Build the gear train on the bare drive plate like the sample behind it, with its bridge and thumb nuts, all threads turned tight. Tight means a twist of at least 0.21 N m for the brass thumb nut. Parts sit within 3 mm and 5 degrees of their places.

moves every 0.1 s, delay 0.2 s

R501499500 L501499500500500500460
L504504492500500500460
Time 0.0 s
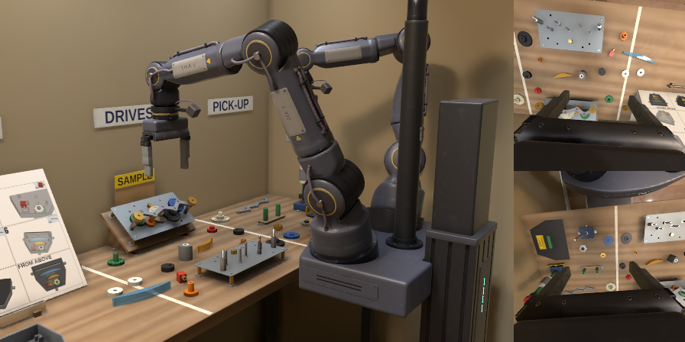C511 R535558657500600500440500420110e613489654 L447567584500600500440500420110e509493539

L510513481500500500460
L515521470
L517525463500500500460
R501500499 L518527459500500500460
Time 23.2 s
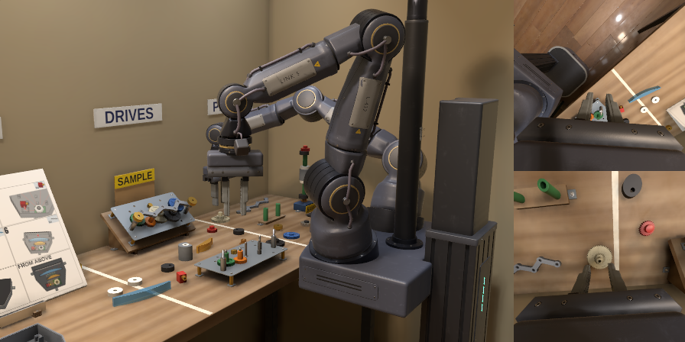C511 R472619691500600500440500420032e543533672 L491578526500600500400500490023e562487534

R501515500
R501510500
hold
hold
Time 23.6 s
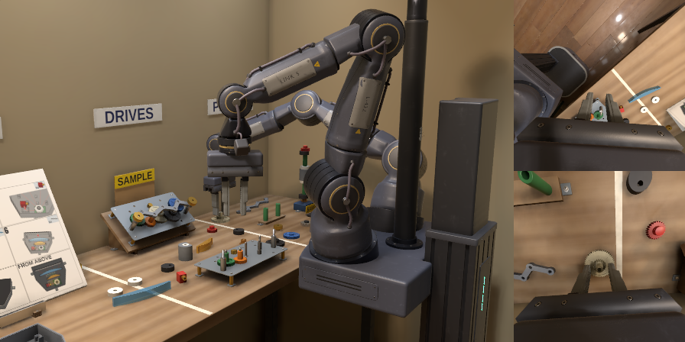C511 R472625691500600500440500420032e542536673 L491578526500600500400500490023e562487534

R501499500500500500468
hold
hold
hold
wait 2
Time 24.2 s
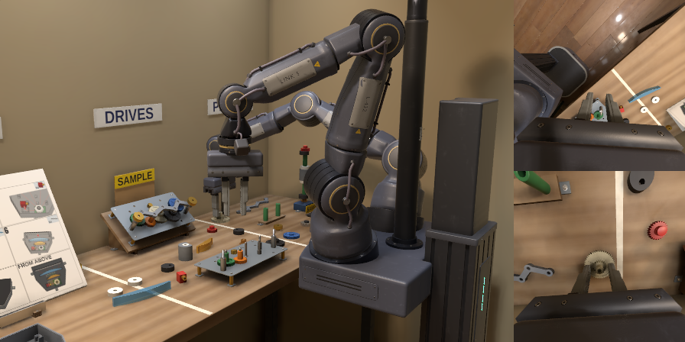C511 R472625691500600500440500420017e542536673 L491578526500600500400500490023e562487534

hold
hold
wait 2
R501483500
R502466498
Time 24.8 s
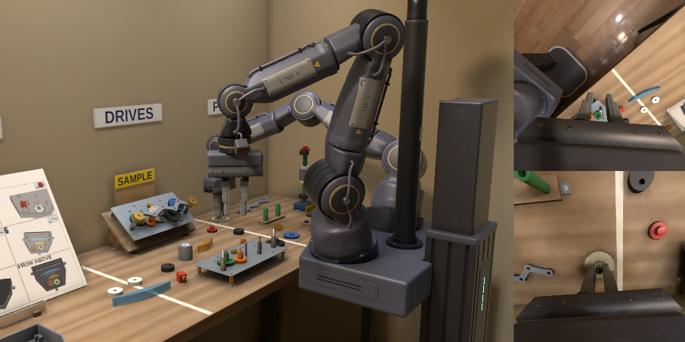C511 R472625691500600500440500420013e542536673 L491578526500600500400500490023e562487534

R504454492
R508454484
R514462473e518469492
R520472462
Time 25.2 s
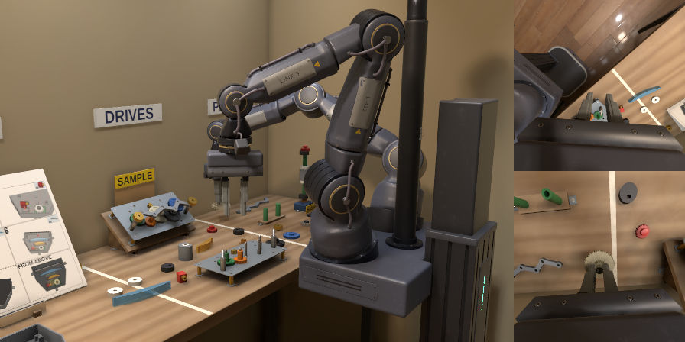C511 R473608688500600500440500420013e546526670 L491578526500600500400500490023e562487534

R523483456
R523490452
R523496451
R522498451
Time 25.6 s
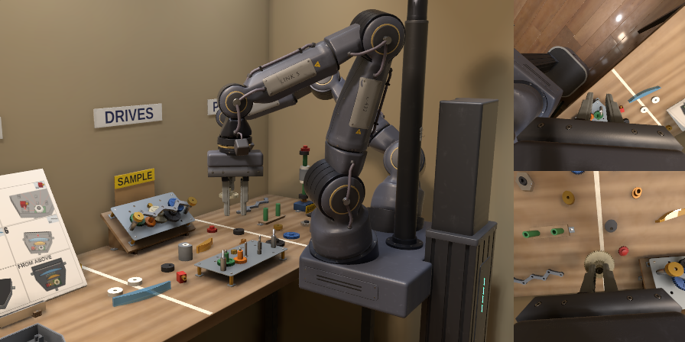C511 R482600669500600501440500420013e555512664 L491578526500600500400500490023e562487534

R521499449
R519499448
R515499450
R512500447
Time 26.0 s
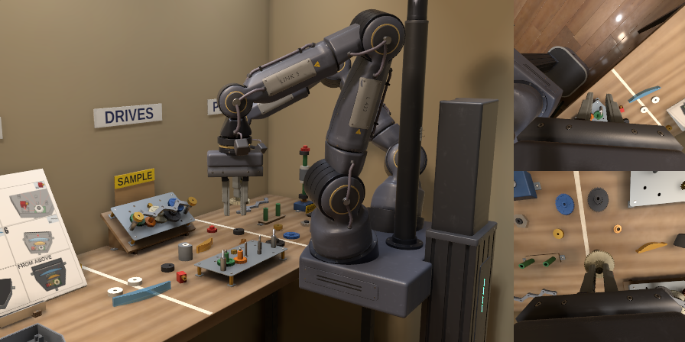C511 R491600647500600500440500420013e559504657 L491578526500600500400500490023e562487534

R510499446
R508499448
R505499446
R502500447e490502477
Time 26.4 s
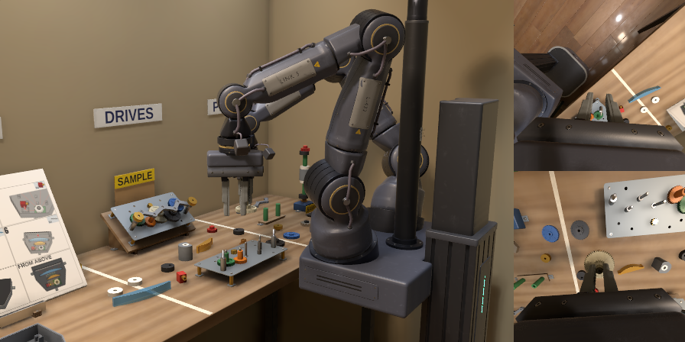C511 R495600624500600500440500420013e558501646 L491578526500600500400500490023e562487534

R501501446
R501502448
R501505452
R501509457
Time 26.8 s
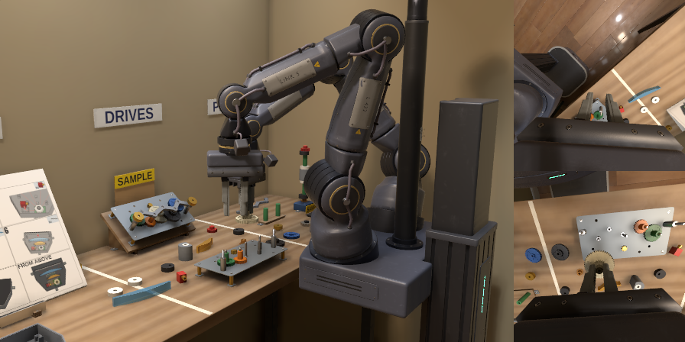C511 R495601600500600500440501420013e554503634 L491578526500600500400500490023e562487534

R500512469
R501513482
R501508493
hold
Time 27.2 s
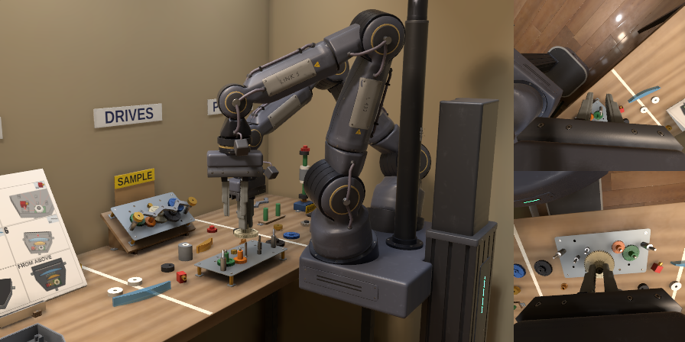C511 R495606586500600500440500420013e549506625 L491578526500600500400500490023e562487534

hold
hold
R501500501
R501502501
R501503501
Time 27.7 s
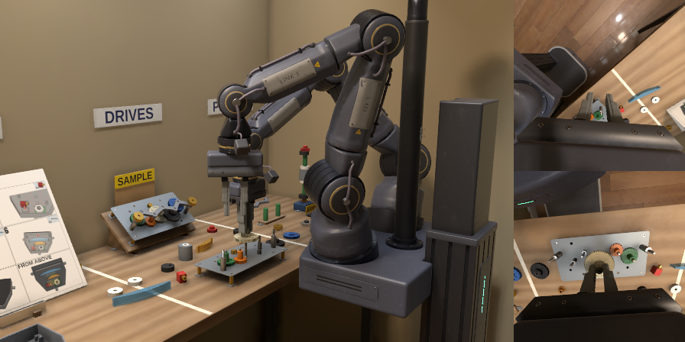C511 R495606586500600500440500420013e549506625 L491578526500600500400500490023e562487534

R501504501
R501505500
R502505500
R502505500
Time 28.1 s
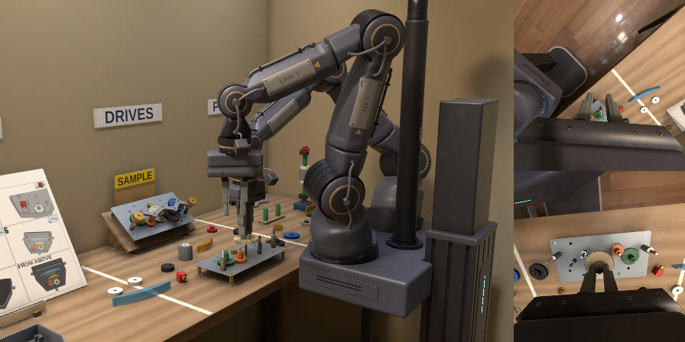C511 R495609586500600500440500420013e548507625 L491578526500600500400500490023e562487534

R501505501
R501505501
R501505501
R501505500
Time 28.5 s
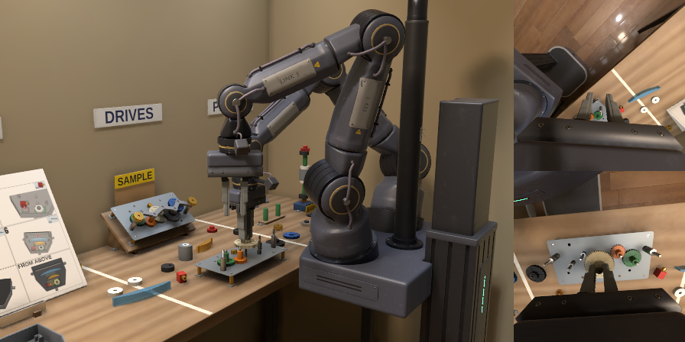C511 R495611586500600500440500420013e547508624 L491578526500600500400500490023e562487534

R501505500
R501505501
R501504501
R501505501
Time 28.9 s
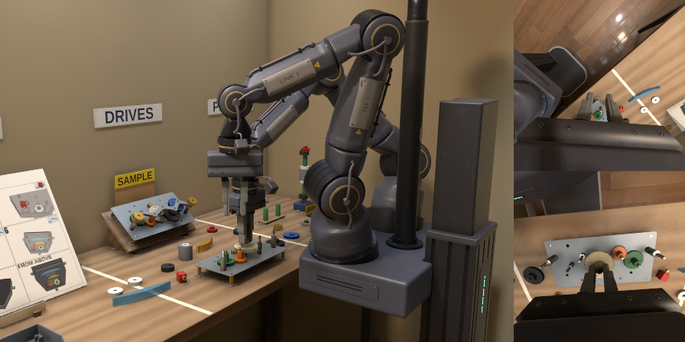C511 R495614586500600500440500420013e546509624 L491578526500600500400500490023e562487534

R501505500
R501505500
R501505500
R502505501
